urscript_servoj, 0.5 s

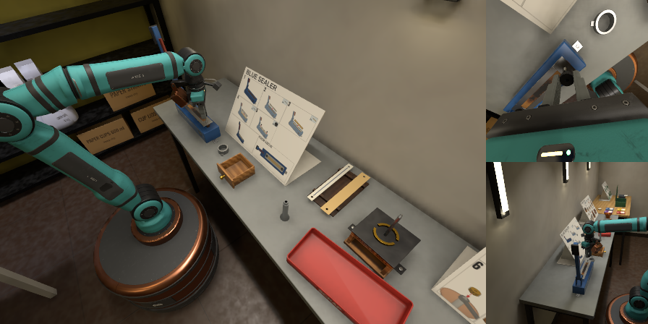R joints 18 -19 118 0 81 -148, 439 -123 131, 0 0 -100, -76 -65 0, 25. Base. Camera -87 -796 710, 50 46 -74, 60 -80 -9
servoj([0.3164, -0.3332, 2.0615, 0.0030, 1.4142, -2.5894])
rq_move(198)
set_base([0.000, 0.000, 0.0000])

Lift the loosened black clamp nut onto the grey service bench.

servoj([0.3534, -0.3623, 2.0943, 0.0042, 1.4100, -1.4725])
rq_move(255)
set_base([0.000, 0.000, 0.0001])
